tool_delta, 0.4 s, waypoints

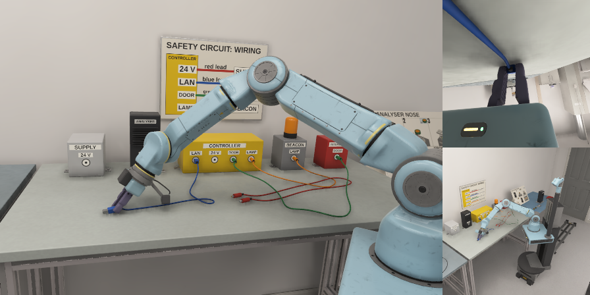R -246 394 832, -54 80 -26, 43 0 -91, 15. Base. Camera 1230, 1 25 97, 100 -6 0

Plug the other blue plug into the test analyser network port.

R502500504499501500490 B500500500
